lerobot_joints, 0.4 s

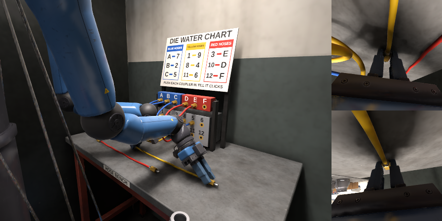R joints -28 9 72 -44 -88 102, 487 -174 21, 25 -66 -71, 93 36 0, 18. L joints -24 -6 94 -26 -107 124, 342 204 20, -12 52 -85, -97 -23 0, 18. Torso joints 819. Base. Camera 110 -599 384, 43 87 -22, 90 -44 1
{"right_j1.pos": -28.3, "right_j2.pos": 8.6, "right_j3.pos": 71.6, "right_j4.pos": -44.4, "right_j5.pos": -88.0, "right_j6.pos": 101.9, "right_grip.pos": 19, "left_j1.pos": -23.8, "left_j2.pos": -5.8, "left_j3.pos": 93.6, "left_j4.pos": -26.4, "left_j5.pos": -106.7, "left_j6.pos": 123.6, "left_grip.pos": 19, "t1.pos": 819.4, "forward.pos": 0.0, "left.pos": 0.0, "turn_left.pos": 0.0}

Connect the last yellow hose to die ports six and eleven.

{"right_j1.pos": -28.2, "right_j2.pos": 6.3, "right_j3.pos": 81.4, "right_j4.pos": -43.3, "right_j5.pos": -88.7, "right_j6.pos": 95.5, "right_grip.pos": 0, "left_j1.pos": -28.4, "left_j2.pos": -8.8, "left_j3.pos": 102.9, "left_j4.pos": -26.3, "left_j5.pos": -109.9, "left_j6.pos": 122.5, "left_grip.pos": 0, "t1.pos": 819.5, "forward.pos": 0.0, "left.pos": 0.0, "turn_left.pos": 0.0}
